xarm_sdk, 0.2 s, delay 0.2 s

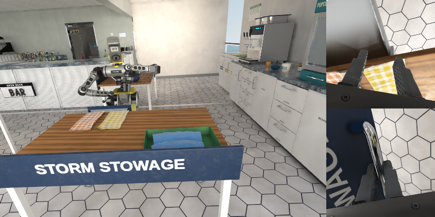R 297 -88 687, 71 1 -70, -70 -1 -71, 12. L 435 167 952, 23 -12 -97, 49 87 0, 41. Base. Camera 1984 554 1377, -93 -3 -38, -1 100 -6
right.set_servo_cartesian([296.9, -87.7, 687.1, -134.8, 0.0, -89.4])
right.set_gripper_position(91)
left.set_servo_cartesian([434.9, 167.4, 952.2, 179.9, 14.9, 150.5])
left.set_gripper_position(316)
base.move(0.0, 0.0, 0.0)

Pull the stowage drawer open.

right.set_servo_cartesian([296.6, -89.1, 686.1, -134.8, -0.1, -89.4])
right.set_gripper_position(214)
left.set_servo_cartesian([435.0, 167.4, 952.0, 179.9, 14.9, 150.5])
base.move(0.2, 0.0, 0.0)
